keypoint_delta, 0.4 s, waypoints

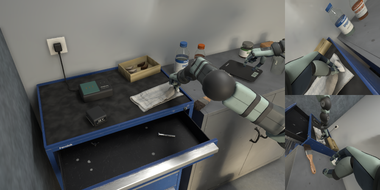R 503 538 913, -31 95 8, -92 -32 23, 18, tips 13 18 104, 13 61 106, 5 37 63, -8 34 55. L 163 650 900, -6 99 12, 44 14 -89, 0, tips 13 -34 106, 14 -45 106, 5 -38 53, -8 -36 47. Camera 806, 0 61 79, 100 0 0

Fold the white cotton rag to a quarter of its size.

R500500500t500500500i500500500m500500499r500500500 L502501500502500495502501495t504464481i507534479m500500500r500501501
